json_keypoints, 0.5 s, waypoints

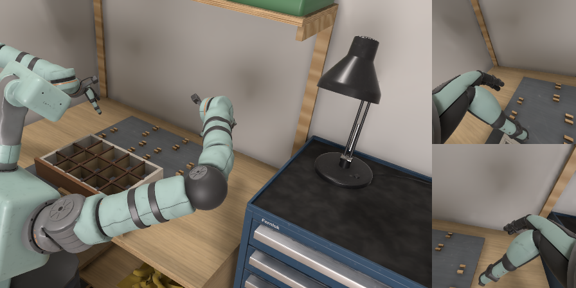R 670 -230 224, 15 53 -83, 96 -26 0, 81, tips 13 -11 103, 18 88 105, 3 90 106. L 579 207 189, 42 -29 -86, -58 -82 -1, 81, tips 12 10 103, 18 -88 104, 4 -89 105. Base. Camera -238 -817 839, 72 46 -52, 58 -81 8
{"right": {"points": [652.0, -293.8, 323.9, 621.1, -216.8, 223.7, 718.2, -243.2, 223.9], "thumb": [12.7, -10.7, 103.2], "index": [18.0, 87.8, 104.7], "middle": [3.2, 89.9, 105.5]}, "left": {"points": [528.8, 241.0, 292.2, 550.4, 165.8, 188.3, 608.6, 247.8, 189.6], "thumb": [12.3, 9.8, 103.2], "index": [18.0, -88.2, 104.3], "middle": [3.7, -88.5, 105.0]}, "base": [0.0, 0.0, 0.000]}

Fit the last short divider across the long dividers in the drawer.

{"right": {"points": [652.1, -293.9, 323.9, 621.1, -216.8, 223.7, 718.2, -243.2, 223.9], "thumb": [12.4, -11.0, 103.8], "index": [17.3, 89.5, 103.8], "middle": [3.2, 90.1, 105.5]}, "left": {"points": [556.6, 265.7, 301.9, 573.1, 188.1, 198.8, 637.3, 265.6, 199.8], "thumb": [12.3, 11.0, 102.8], "index": [17.9, -88.8, 104.0], "middle": [3.7, -89.3, 104.8]}, "base": [-0.1, 0.0, 0.000]}
